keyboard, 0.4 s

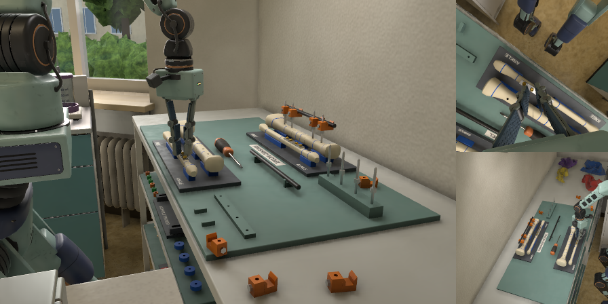R -110 278 950, 0 100 0, -93 0 36, 16. Base. Camera 357, 0 29 96, 100 0 0

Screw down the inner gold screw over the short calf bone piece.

> r2 q44
